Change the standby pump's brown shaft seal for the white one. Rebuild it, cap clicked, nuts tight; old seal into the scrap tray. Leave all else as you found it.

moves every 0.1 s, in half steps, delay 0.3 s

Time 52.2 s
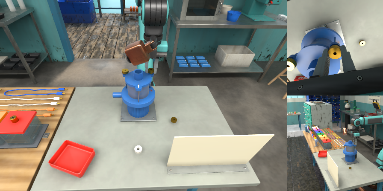C541 R509592393500600500600500506024

R498498506500348500500
R496498505500348500500
R496498505500348500500
R496498505502348501500
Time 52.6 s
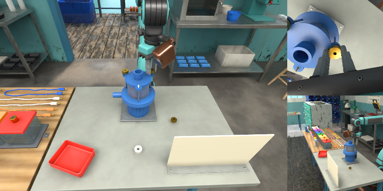C541 R509592393500600500562500578024

R497498503502348501500
R497498503502348501500
R497498503500348500500
R495498502499356502500
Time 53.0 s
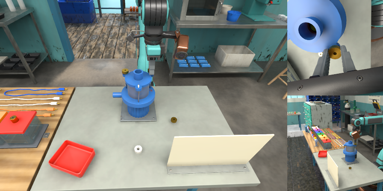C541 R509592393501600500484500599024

R497498503499394502500
R497498501499446502511
R497498501500518500500
R497498501500578500500
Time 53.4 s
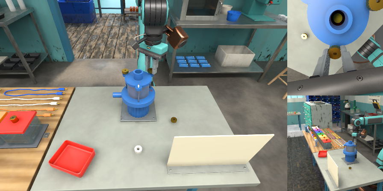C541 R509592393501600500423500563024

R499498502500620500500
R500498500500636500500
R500500500500642500500
R500500500500642500500
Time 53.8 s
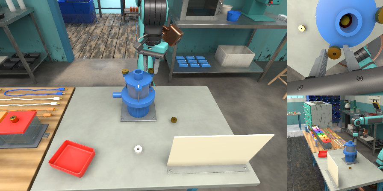C541 R509592394500600500412500548035

R499500502500644500500
R499498502500644500500
R499498502500644500500
R502498501499644502500
